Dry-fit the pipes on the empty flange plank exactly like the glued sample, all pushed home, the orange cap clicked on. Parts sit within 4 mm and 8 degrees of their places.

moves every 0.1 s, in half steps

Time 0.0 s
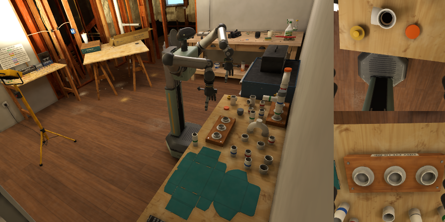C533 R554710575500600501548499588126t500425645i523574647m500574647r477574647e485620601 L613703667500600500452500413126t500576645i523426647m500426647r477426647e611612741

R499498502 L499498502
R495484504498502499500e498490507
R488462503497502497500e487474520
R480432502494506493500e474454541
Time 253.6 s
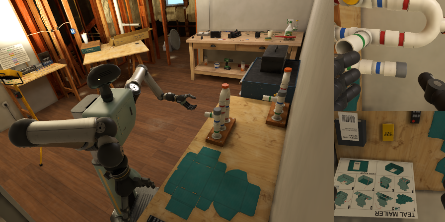C533 R450660351515599495538499592126t500425645i523574647m500574647r477574647e367591378 L526716597586504448503400498071t500545645i523457647m500456647r477457647e426649636

hold
hold
hold
hold
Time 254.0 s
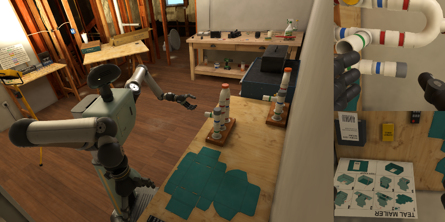C533 R450660351515599495538499592126t500425645i523574647m500574647r477574647e367591378 L526716597586504448503400498071t500545645i523457647m500456647r477457647e426649636

done
